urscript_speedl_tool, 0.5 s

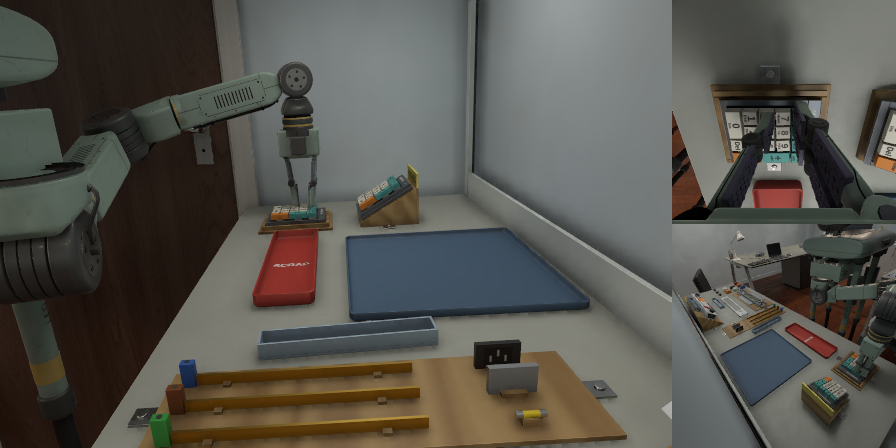R -84 237 1001, 0 100 0, 100 0 1, 22. Base. Camera 288, -2 29 96, 100 6 0

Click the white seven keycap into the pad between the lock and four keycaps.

speedl(in_tool([0.002, 0.000, -0.009, 0.00, 0.00, 0.00]), a=5)
rq_move(208)
set_base([0.000, 0.000, 0.000])
